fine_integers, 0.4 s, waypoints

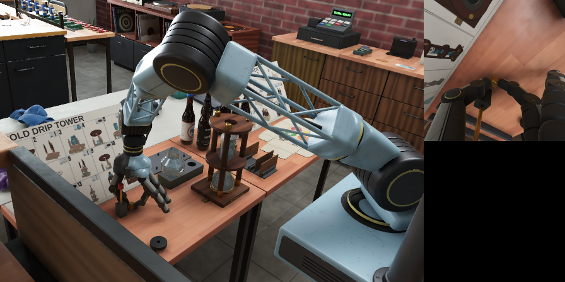R 700 227 28, -6 7 -100, -75 -66 -1, 13, tips 0 -19 175, 30 113 167, 0 17 177, -30 116 164. Base. Camera -95 791 772, 58 -67 -46, -72 -69 10
69998,22698,2772,-28166,12813,1253,1293,0,-1943,17491,3034,11260,16710,0,1680,17746,-3034,11607,16402,0,0,0

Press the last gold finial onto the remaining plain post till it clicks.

69998,22698,4972,-28179,12770,1261,0,0,-165,16758,3034,10826,16978,0,-1025,16433,-3034,10317,17266,-98,-1,-1
